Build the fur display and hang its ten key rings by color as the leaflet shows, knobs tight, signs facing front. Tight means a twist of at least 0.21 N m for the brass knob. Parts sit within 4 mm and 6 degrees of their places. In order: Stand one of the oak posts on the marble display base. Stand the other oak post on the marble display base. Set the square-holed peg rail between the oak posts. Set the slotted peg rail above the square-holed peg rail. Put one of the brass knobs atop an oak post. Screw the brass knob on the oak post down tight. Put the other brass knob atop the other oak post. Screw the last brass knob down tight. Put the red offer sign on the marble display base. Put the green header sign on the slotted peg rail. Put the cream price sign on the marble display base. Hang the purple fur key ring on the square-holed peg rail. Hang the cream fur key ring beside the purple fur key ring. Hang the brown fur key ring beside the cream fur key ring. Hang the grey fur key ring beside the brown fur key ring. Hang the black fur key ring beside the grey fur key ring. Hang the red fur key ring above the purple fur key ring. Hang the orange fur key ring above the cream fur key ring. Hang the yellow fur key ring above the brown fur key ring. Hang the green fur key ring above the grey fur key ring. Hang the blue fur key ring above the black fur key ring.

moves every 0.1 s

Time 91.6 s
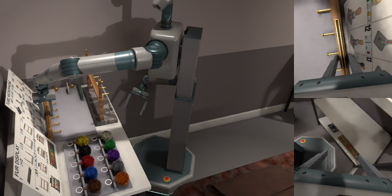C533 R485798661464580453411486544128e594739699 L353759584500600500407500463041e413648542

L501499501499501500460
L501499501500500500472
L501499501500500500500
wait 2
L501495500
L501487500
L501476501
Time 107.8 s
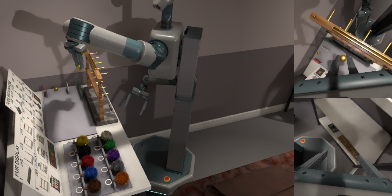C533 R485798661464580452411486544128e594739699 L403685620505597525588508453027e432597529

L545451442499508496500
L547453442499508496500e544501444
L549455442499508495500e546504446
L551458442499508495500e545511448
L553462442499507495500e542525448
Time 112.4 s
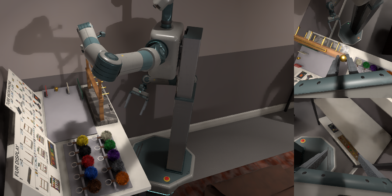C533 R485798661464580453411486544128e594739699 L441672577517596522578500437027e465617487

L502498502
L501502502
L501505501
L501506501
L501505501
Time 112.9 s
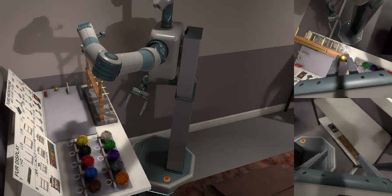C533 R485798661464580453411486544128e594739699 L441673578517596522578500437027e464617487

hold
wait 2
L502501500
L502497500e502494502
L502495501e501494502
L503495501
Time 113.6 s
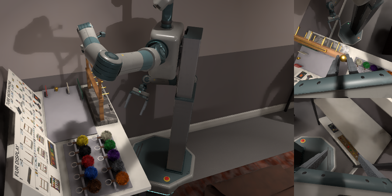C533 R485798661464580453411486544128e594739699 L441673578517596522578500438027e465616487

hold
L504498500
L503502500
L502504500
L501506501
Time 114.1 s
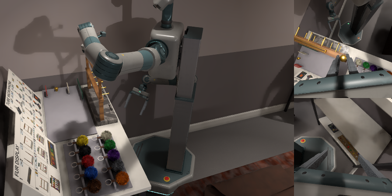C533 R485798661464580453411486544128e594739699 L441672577517596522578500437027e465616487

L501506501
hold
hold
hold
L502501500
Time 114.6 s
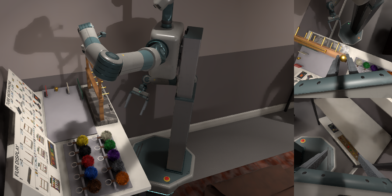C533 R485798661464580453411486544128e594739699 L441673578517596522578501438027e465616487

L502497500
L501495500
L501495500
hold
L501498500
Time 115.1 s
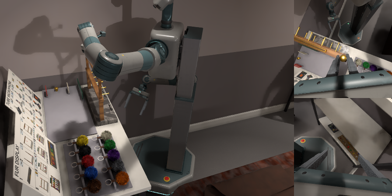C533 R485798661464580453411486544128e594739699 L441672577517596522578500437027e465616487

L501501500
L501504500
L501506500
L501506500
hold
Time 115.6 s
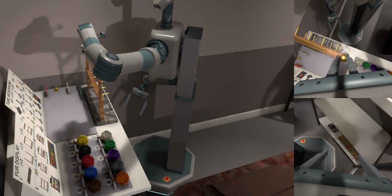C533 R485798661464580453411486544128e594739699 L441673577517596522578500437027e465617486

hold
hold
L502501501
L502497501
L501495501
hold
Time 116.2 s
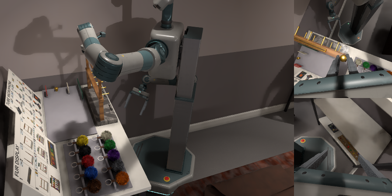C533 R485798661464580453411486544128e594739699 L441673577517596522578500437027e465617486

L500495502
L500498502
L500501502
L501505501
L501506501
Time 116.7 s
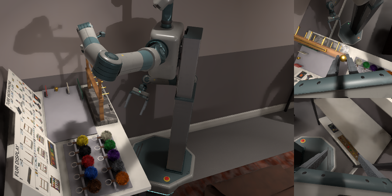C533 R485798661464580453411486544128e594739699 L440672577517596522578500437027e465617487

L501506501
L501504501
hold
hold
L501501501500500500515
hold
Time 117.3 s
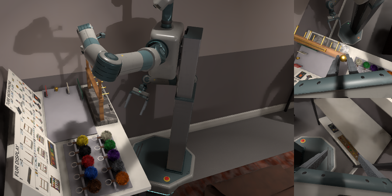C533 R485798661464580453411486544128e594739699 L440674577518596522578500437027e464617487

hold
hold
L502499500499500501500
L502498500497500503500
L501498500494500505500
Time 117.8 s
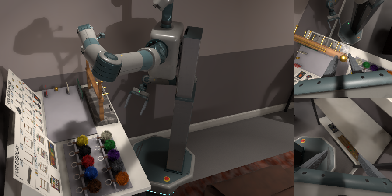C533 R485798661464580453411486544128e594739699 L440674577517596521578500437042e464617487

L500498499489501510500e493476514
L499497499484501513500
L499497498484500513500
L500497499487496511500
L501498499491477506500
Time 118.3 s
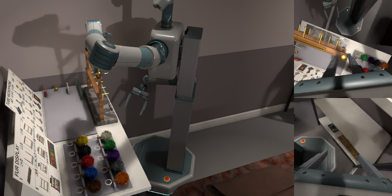C533 R485798661464580453411486544128e594739699 L440674577503600503578500438042e461606493

L501499499495459503500e501484507
L501499499498460501500
hold
hold
L501499502500496500500
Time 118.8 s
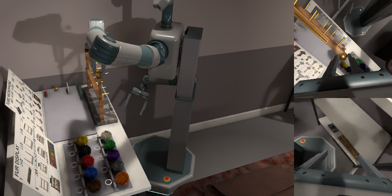C533 R485798661464580453411486544128e594739699 L440674576500600500596500472042e461602495

hold
L502499501
hold
hold
hold
L501499501500500500460
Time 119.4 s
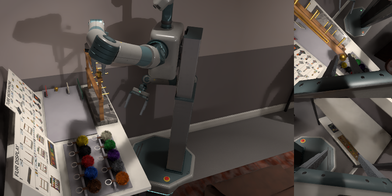C533 R485798661464580453411486544128e594739699 L440674576500600500596500474042e461602495

L501499501500500500460
L501499501500500500466
hold
L502499501500513500500
L501499501500535500500
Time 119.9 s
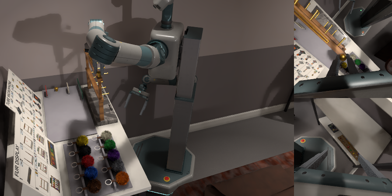C533 R485798661464580453411486544128e594739699 L440674576500600500596500471027e461602495

L501499501500556500500e496508498
L501499501500569500500
L501499501500574500500
L502499501500576500500e495511498
L502499501500576500500
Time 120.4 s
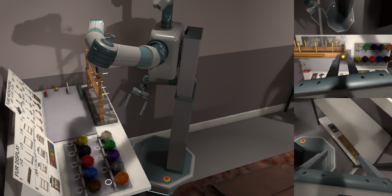C533 R485798661464580453411486544128e594739699 L440674576500600500550500413027e459606494

L502499501500576500500e496509498
L501499501500577500500
L501500501500577500500e496509499
L501500501500577500500
L501500500500577500500
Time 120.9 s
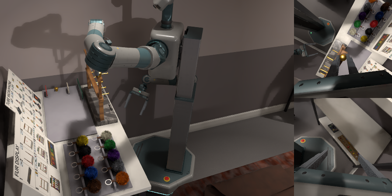C533 R485798661464580453411486544128e594739699 L440674576500600500441500419027e457610494

L502500500500577500500e497509499
L501500501500577500500
L502500501499576500500
L501500501499576500500e495506501
L501500501499577500500
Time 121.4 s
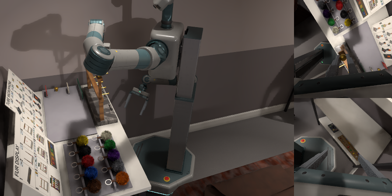C533 R485798661464580453411486544128e594739699 L440674576500600500400500500027e455614494

L501500501500577500500
L502500501500577500500e496508500
L501500500500577500500
L501500501500577500500
L501500501500577500500e496507501
